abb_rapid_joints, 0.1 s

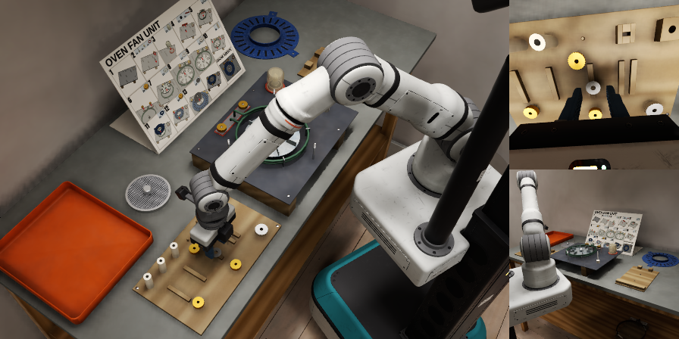R joints -76 45 93 0 42 51, 197 569 46, 0 0 -100, 43 -90 0, 39. Torso joints 493. Base. Camera -401 826 1170, 52 -32 -79, -52 -85 0
MoveAbsJ [-76.4,45.1,93.0,0.2,42.1,51.1], vmax, fine, tool0;
g_MoveTo 38.6;
Set_torso [492.8];
Set_base [0.0,0.0,0.0];

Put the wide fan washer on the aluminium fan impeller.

MoveAbsJ [-76.6,45.3,92.7,-0.2,42.2,51.3], vmax, fine, tool0;
Set_base [-0.1,0.0,0.0];
